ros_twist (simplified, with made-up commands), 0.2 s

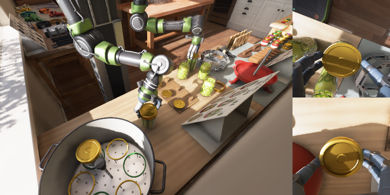R 477 -88 127, 0 0 -100, 6 100 0, 83, tips 0 -50 144, 12 50 146, -12 49 146. L 286 490 128, 0 0 -100, -20 98 0, 81, tips 0 51 145, 12 -47 146, -12 -47 146. Base. Camera 787 -333 641, -54 41 -73, 62 79 -2

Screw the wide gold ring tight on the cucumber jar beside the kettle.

right_twist: {linear: {x: 0.000, y: 0.000, z: 0.000}, angular: {x: 0.00, y: 0.00, z: 0.00}}
right_gripper: {position: 0.068}
right_thumb: {thumb_x: 0.000, thumb_y: -0.030, thumb_z: 0.011}
right_index: {index_x: 0.000, index_y: 0.026, index_z: 0.008}
right_middle: {middle_x: 0.000, middle_y: 0.026, middle_z: 0.008}
left_twist: {linear: {x: 0.000, y: 0.000, z: 0.000}, angular: {x: 0.00, y: 0.00, z: 0.00}}
left_gripper: {position: 0.066}
left_thumb: {thumb_x: 0.000, thumb_y: 0.000, thumb_z: 0.000}
left_index: {index_x: 0.000, index_y: 0.000, index_z: 0.000}
left_middle: {middle_x: 0.000, middle_y: 0.000, middle_z: 0.000}
cmd_vel: {linear: {x: 0.000, y: 0.000}, angular: {z: 0.00}}
